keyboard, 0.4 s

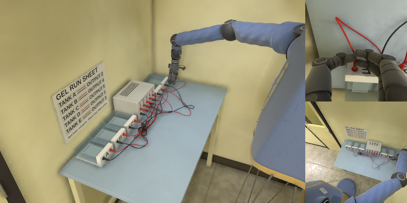R 141 975 1731, -7 100 3, -39 0 -92, 0, tips 0 -13 158, 15 4 160, -15 12 160. Base. Camera 1016, -1 55 83, 100 2 0

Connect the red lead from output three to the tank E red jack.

> a8 r1 w4 B 0 0 -0.1
